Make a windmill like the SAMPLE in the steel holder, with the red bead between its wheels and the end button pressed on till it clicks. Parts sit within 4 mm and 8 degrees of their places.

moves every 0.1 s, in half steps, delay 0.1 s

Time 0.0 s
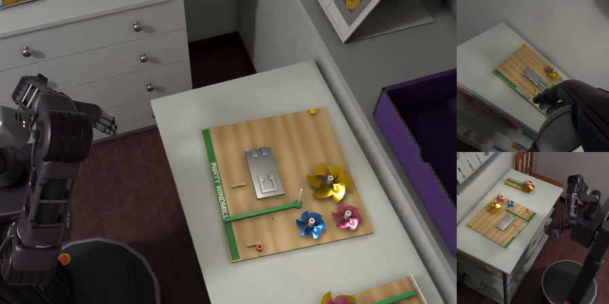C558 R410771438500600500598500518080t513490603i518589604m503590605r489590602l476588586e421698383

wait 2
Ri501500500r500491501l500498501
Rm501500500r500464495l502480506
Ri502500500m502500500r502447473l505455497
Rr502457456l506449473
Rl503468461
Rl502490471
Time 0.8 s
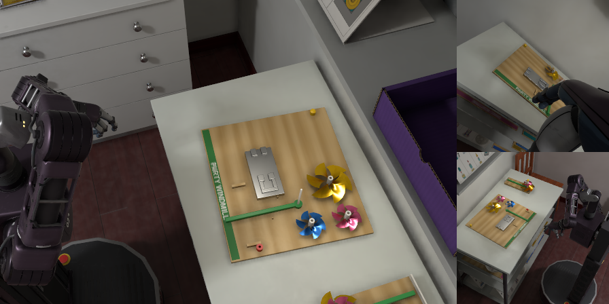C558 R410771438500600500598500518080t513490603i520589604m505590605r491534568l482535573e421698383

hold
Rr500501496l501500495
B502504504
Rl500501498 B507513513
Rr500500499l500500499 B513526526
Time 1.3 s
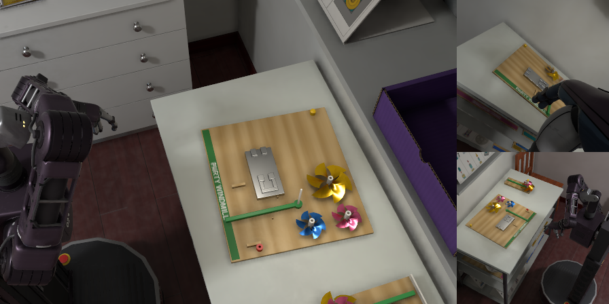C558 R410770439500600500598500519080t513489603i520589604m505590605r491534556l482532551e422698386

B518538538
B522546546
B525552552
B526554554
B525553553
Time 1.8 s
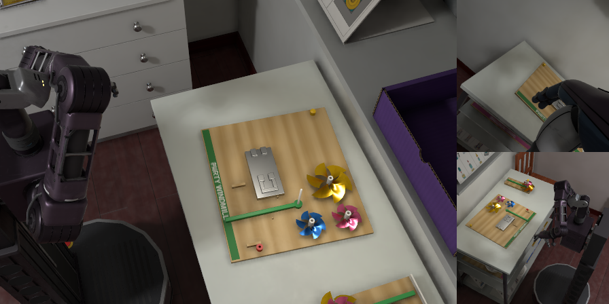C558 R407771471500600500594500534080t513489603i520589604m505590605r491534556l482532550e427698423

B522547547
B518539539
B513528529
B507515515
hold
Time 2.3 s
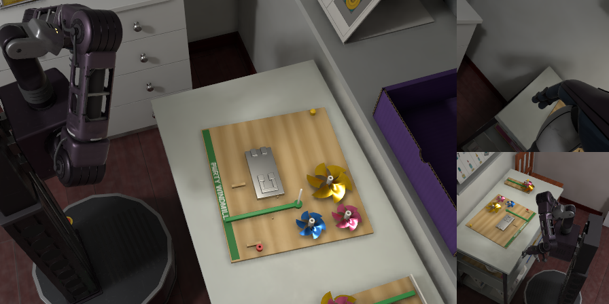C558 R399771499500600499588500548080t513489603i520589604m505590605r491534556l482532550e427698450

hold
hold
hold
hold
hold
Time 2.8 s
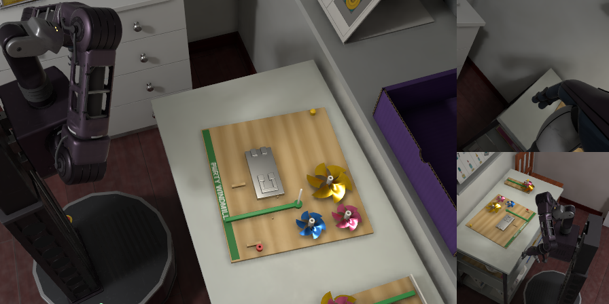C558 R399771498500600500588500548080t513489603i520589604m505590605r491534556l482532550e426698450

hold
R508500496498506506500t500505501i500493501m500494500e506498494
R517502493498512510500t500512501i500485501m500488500e512494485
R525504490498518516500t500513501m500488500e517490476
R531504486497520520500t500512500i500489500m500488500e519486471
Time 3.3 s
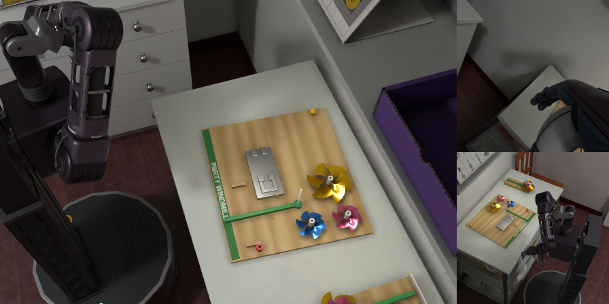C558 R400771498496600499590504544075t513495604i520581606m505584605r491534556l482532550e428697448

R536504483498524525500t500512500i500489500m500488500e529488466
R538504482499526527500t500513500i500488500m500488500e545498469
R540504483499526527500t500512500i500488500m500488500
R543506481499526527500t500511500m500488500
R542508479500526530500t500509500i500494500m500495500
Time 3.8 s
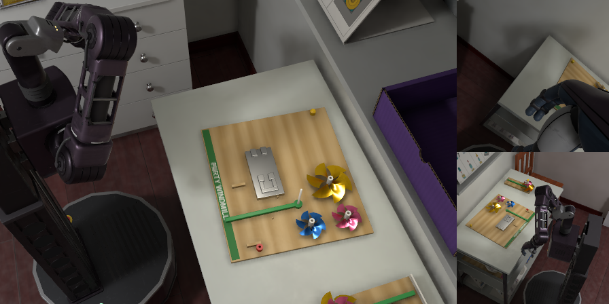C558 R410772493472596502594527522033t513516605i520560606m505563605r491534556l482532550e441696439

R540508478502526530500t500503500i500496500m500495500
R540508478502526529500t500499500i500499500m500499500
R542508479502524529500t500505499i500496499m500495499r500500499l500500499
R542508479504524529500t500501500i500499500m500499500r500500499l500501500
R540510478504524529500t500506499i500497499m500497499
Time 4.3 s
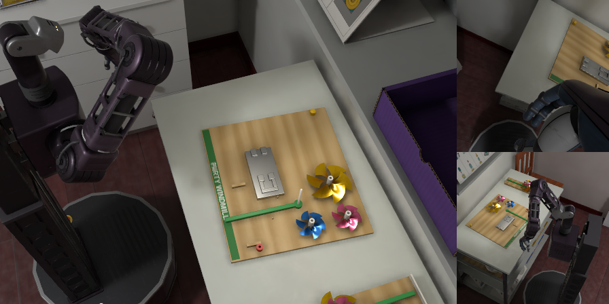C558 R420774488449585513586551502020t513523604i520555605m505555605r491534555l482533550e459703427

R540510478506524530500t500499500i500501500m500501500r500500501
R540510476508522531500t500499500
R540510476508522531500l500499500
R539510476509522529500
R538510477511524529500
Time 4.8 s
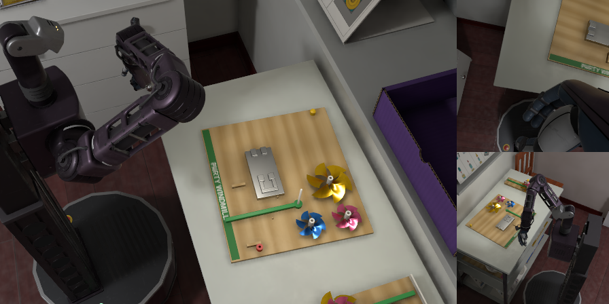C558 R430776482432567530568573490020t513523604i520555605m505556605r491533556l482533550e473715410

R539512476511524529500
R539512476511524529500
R537512475511522527500
R536512477511522527500
R536512477513524528500
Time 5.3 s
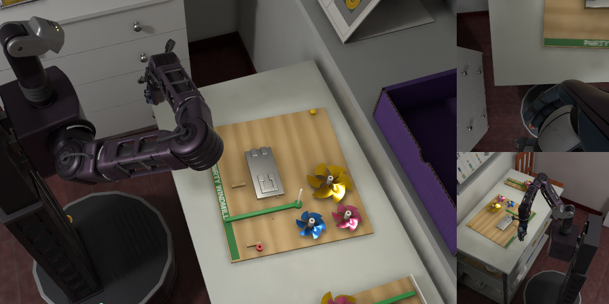C558 R440778476426544551544589487020t513523604i520555605m505556605r491533556l482532550e480729391

R537514475514524526500
R535514474514524526500
R534512476514524526500
R534512476514526526500
R534514476515526524500
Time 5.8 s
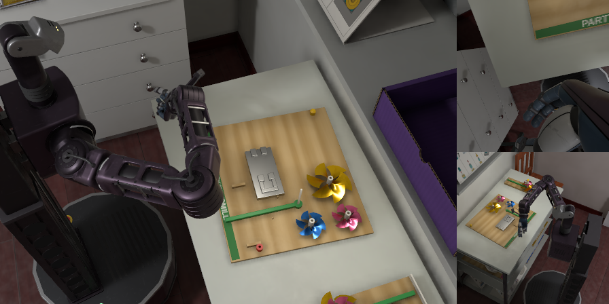C558 R450781470432518571518598492020t513523604i520555605m505556605r491533556l482532550e478744372

R534514476515526524500
R534514476513526524500
R532514475513528524500
R532514475513528524500
R532512475513528524500
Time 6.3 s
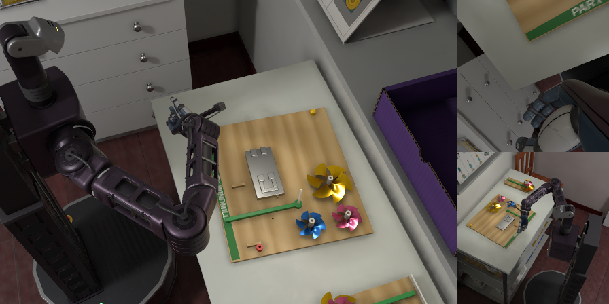C558 R459783465447497585497600502020t513523604i520555605m505556605r491533556l482532550e472753361

R532512477513528524500
R532514477513530524500
R530514477511530523500
R530512477510530520500
R529512479510530520500
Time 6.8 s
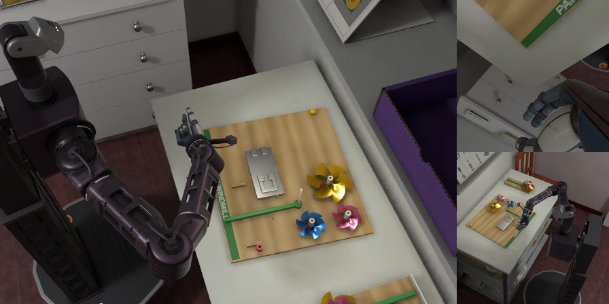C558 R469786458477477594477596518020t513523604i520555605m505556605r491533556l482532550e462761349

R529514479509530522500
R529514479509530522500
R529512479507532522500
R529512479507532522500
R526512480506530524500
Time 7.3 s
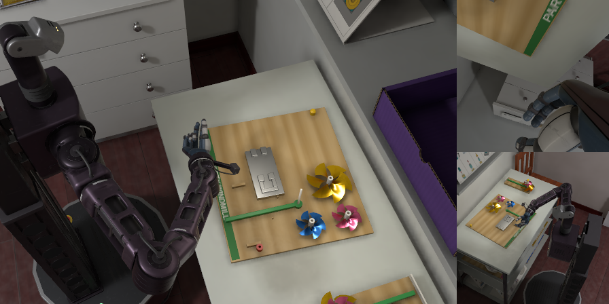C558 R479790452509468594466588533020t513523604i520555605m505556605r491533556l482532550e455763344

R526512480505530523500
R528510480503532522500
R528510480502532524500
R526510482502530524500
R526510482502530524500
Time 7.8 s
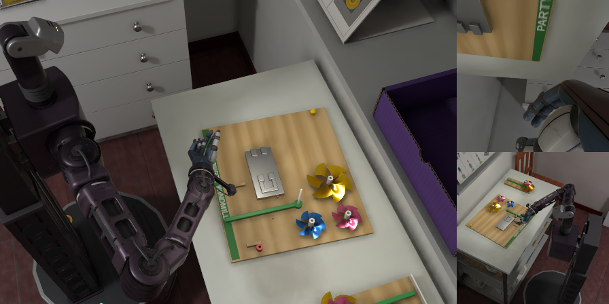C558 R486792446538469587460579546020t513523604i520555605m505556605r491533556l482532550e452763341

R526510482502530524500
R526510482499530525500
R526510482499530525500
R526510482499530527500
R525510484499528527500
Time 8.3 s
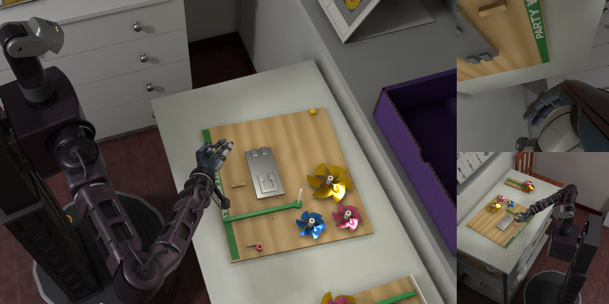C558 R494795440566481573457570557020t513523604i520555605m505556605r491533556l482532550e448763339

R525510484499528527500
R525510484497528526500
R525508484496528528500
R524508485496526528500
R524508485497524531500
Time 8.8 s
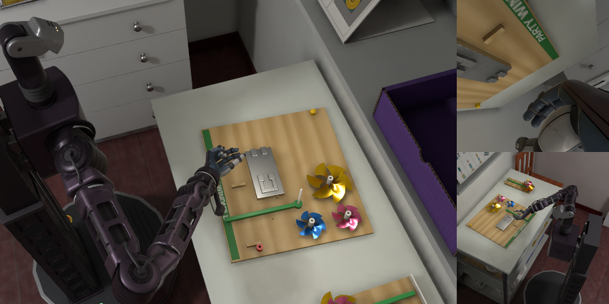C558 R502799435584501554457560567020t513523604i520555605m505556605r491533556l482532550e448765339

R524510485497524531500
R523508485497524531500
R523508485495522532500
R523508485497522533500
R524508485497522533500
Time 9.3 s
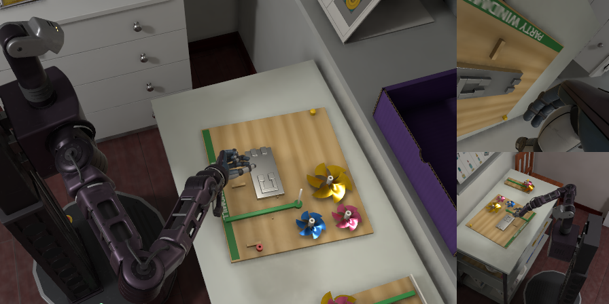C558 R508802430590527535456550575020t513523604i520555605m505556605r491533556l482532550e451763341

R522506487497520533500
R522506487497520533500
R522508487499520533500
R520508486499518533500
R520508486499516533500
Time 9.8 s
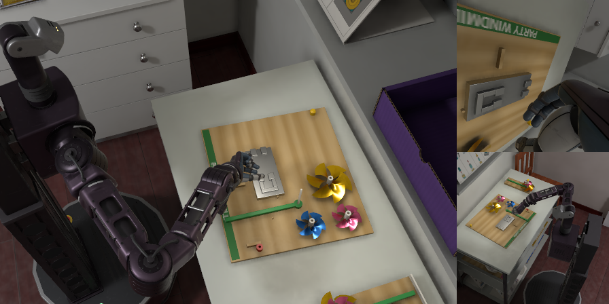C558 R515805424581556516458537583020t513523604i520555605m505556605r491533556l482532550e456760344

R520508486498518535500
R519508488500518536500
R517508487500516534500
R517508487500516534500
R517508487500516536500
